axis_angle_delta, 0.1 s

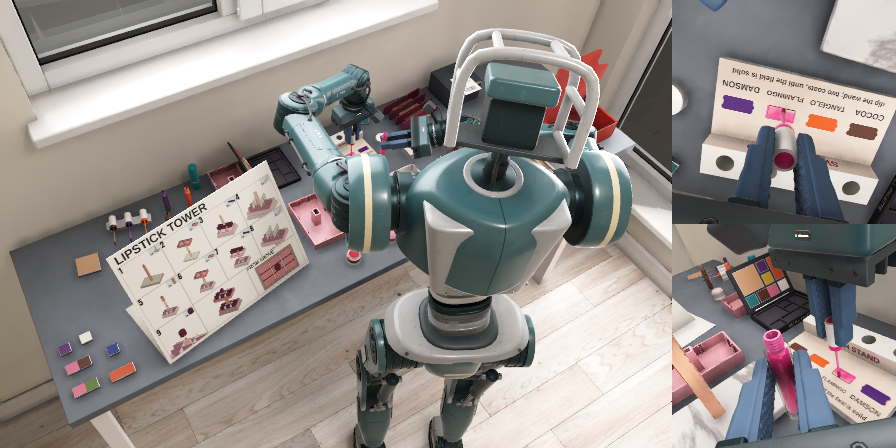R 516 106 138, 8 95 -29, 100 -9 0, 16. L 578 189 97, 1 -1 -100, -51 86 -1, 16. Base. Camera -686 321 1366, 60 -5 -80, -4 -100 2

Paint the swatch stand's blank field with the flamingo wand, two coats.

right position: 0.0 0.1 0.0; gripper: 0.0
left position: -0.4 0.6 -0.4; rotation: 0.75 0.65 0.12 1.1; gripper: 0.0
base: 0.0 0.0 0.0
